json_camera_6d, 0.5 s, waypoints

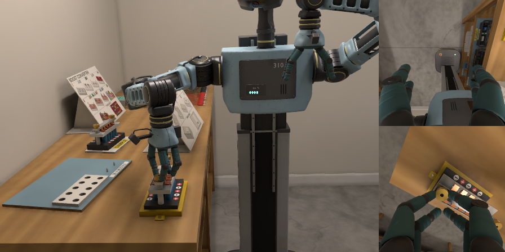R -65 126 1083, 5 96 28, -49 -22 85, 19, tips 18 -17 131, 19 18 131, -19 10 128, -19 -9 128. L 356 -154 1202, 6 96 28, -99 3 10, 112, tips 19 66 131, 19 -66 131, -19 -66 131, -19 66 131. Base. Camera 1390, -5 -96 -28
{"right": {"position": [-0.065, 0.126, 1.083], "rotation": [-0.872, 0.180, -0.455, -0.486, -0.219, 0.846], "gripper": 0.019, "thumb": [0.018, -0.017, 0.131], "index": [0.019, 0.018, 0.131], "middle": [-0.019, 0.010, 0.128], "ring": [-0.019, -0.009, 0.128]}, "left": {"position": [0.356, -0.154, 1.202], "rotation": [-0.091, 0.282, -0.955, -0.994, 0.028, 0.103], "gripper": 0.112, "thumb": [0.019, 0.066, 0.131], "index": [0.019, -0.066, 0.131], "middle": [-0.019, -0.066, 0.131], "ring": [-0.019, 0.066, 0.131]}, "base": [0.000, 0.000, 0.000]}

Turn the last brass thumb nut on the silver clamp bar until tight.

{"right": {"position": [-0.069, 0.133, 1.061], "rotation": [-0.641, -0.177, 0.747, 0.766, -0.218, 0.605], "gripper": 0.004, "thumb": [0.019, -0.012, 0.129], "index": [0.019, 0.008, 0.128], "middle": [-0.019, 0.010, 0.129], "ring": [-0.019, -0.009, 0.129]}, "left": {"position": [0.356, -0.154, 1.201], "rotation": [-0.091, 0.281, -0.955, -0.994, 0.027, 0.102], "gripper": 0.112, "thumb": [0.019, 0.066, 0.131], "index": [0.019, -0.066, 0.131], "middle": [-0.019, -0.066, 0.131], "ring": [-0.019, 0.066, 0.131]}, "base": [0.000, 0.000, 0.000]}
